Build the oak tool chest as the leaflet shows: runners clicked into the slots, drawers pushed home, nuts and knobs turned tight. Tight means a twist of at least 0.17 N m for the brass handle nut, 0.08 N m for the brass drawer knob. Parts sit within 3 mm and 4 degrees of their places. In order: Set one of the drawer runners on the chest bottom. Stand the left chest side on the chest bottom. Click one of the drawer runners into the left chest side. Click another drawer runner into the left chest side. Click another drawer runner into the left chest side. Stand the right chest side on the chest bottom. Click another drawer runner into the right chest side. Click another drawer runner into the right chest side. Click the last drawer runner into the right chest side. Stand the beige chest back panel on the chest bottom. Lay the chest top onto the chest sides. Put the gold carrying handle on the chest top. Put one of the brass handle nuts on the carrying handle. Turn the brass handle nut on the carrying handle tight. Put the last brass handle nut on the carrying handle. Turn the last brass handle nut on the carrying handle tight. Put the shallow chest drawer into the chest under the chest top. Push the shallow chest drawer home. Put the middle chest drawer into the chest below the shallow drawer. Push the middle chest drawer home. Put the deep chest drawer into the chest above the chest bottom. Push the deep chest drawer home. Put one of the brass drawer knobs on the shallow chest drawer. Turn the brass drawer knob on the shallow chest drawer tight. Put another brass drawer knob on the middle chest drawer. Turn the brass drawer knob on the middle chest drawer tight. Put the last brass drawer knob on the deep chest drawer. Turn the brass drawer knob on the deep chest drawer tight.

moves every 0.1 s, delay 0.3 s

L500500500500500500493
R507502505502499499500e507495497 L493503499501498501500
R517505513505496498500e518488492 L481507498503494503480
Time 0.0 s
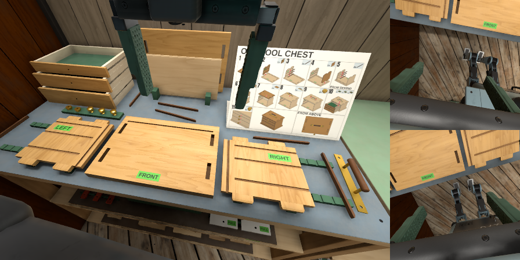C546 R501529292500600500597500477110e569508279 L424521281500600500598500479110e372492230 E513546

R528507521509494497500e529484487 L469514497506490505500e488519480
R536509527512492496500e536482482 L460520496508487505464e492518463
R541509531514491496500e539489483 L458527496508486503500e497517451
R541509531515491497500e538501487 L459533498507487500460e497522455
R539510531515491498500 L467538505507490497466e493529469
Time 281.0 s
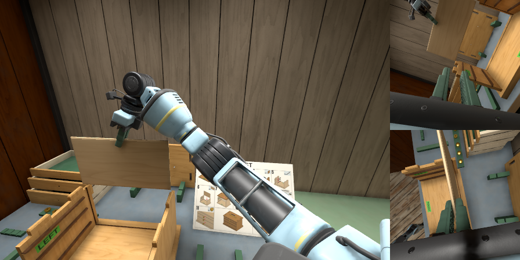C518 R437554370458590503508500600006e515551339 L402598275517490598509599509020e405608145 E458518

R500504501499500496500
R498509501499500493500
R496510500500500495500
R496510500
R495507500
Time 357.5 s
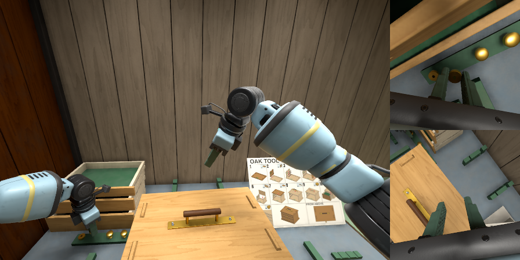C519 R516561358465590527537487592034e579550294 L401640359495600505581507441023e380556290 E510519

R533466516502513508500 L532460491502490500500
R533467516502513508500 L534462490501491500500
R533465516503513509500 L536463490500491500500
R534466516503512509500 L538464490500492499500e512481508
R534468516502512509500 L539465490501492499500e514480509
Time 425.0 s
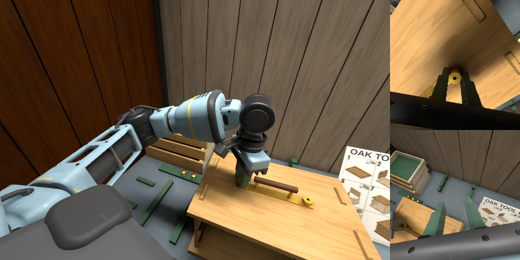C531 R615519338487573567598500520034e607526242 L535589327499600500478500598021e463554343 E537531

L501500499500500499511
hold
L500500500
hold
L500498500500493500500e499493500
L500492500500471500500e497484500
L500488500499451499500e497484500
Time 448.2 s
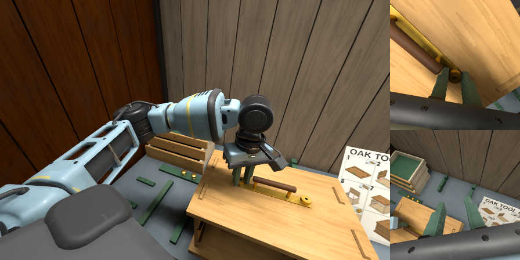C531 R615519338486573567598500520034e607527242 L535590328500600499401499486023e461550344 E537531

L501499501501539499500
L501499501501539500500
L501499501501539500500
L501499501500539499500
L501499500500539499500
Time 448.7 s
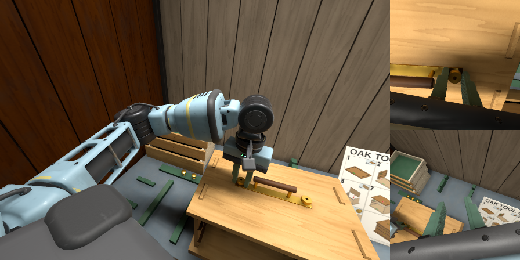C531 R615519338487573567598500520034e607527242 L535590328499600499417500556023e462552344 E537531

L501499500500538499500
L501499500500526499500
hold
L501499500500502500500
hold
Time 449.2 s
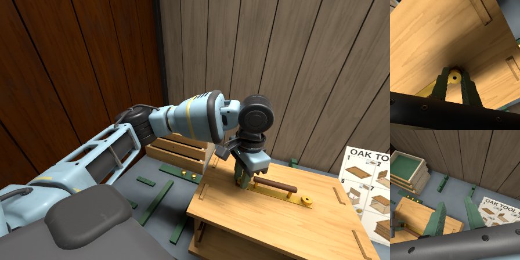C531 R615519338487573567598500520034e607527242 L535590328499600499474500596023e462553344 E537531

hold
L501499500500500500510
hold
hold
hold
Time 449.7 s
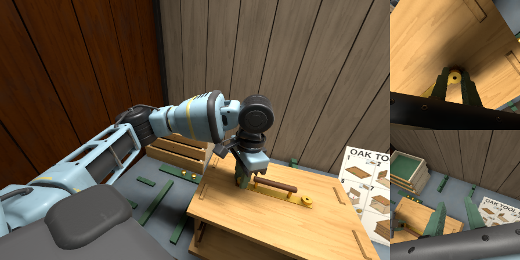C531 R615519338486573567598500520034e607527242 L535590328499600499478501598023e462553344 E537531

L499500500500498500500
L499495500500480500500e496484501
L500489500500458499500e496479501
L500490500500446499500e498487500
L500496500499443500500e500495500
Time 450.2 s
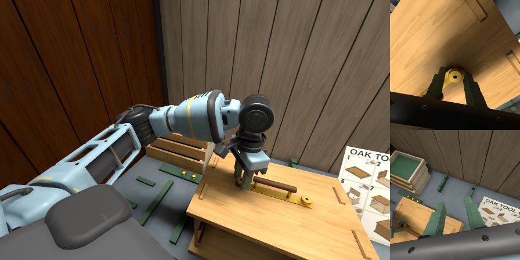C531 R615519338486573567598500520034e607527242 L535590328499600499473501596033e462553344 E537531

L500499501500442501500e500496500
L500501500500442501500
L500500500499442500500
L500500500499443500500
L500500500499443501500e499495499
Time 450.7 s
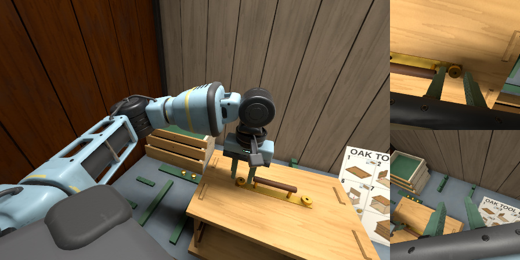C531 R615519338486573567598500520034e607527242 L535586328500600500404500528033e461546344 E537531

L500500500500442501500
L500500500500442501500
L500502500499443500500
L500500501500442500500e498495500
L500499501500442501500
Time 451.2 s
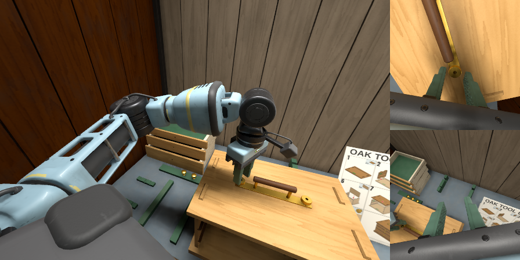C531 R615519338487573567598500520034e607526242 L535587328500600500431500428033e461545344 E537531

L500499500499443501500
L500501500499443500500e499496500
L500501500500442500500
L500500500500442500500
L500499500499442500500
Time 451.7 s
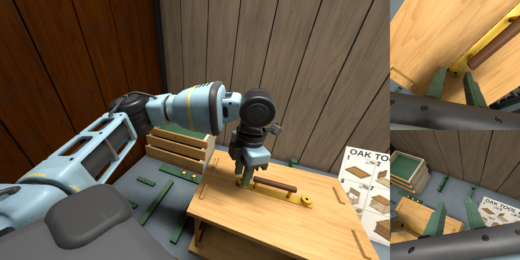C531 R615519338486573567598500520034e607527242 L535587328500600499531499405033e461544344 E537531

L500500500499442501500e499494500
L500500500499443501500
L500500500500443500500
L500505500500442500500
L500512500500444501500e499499500
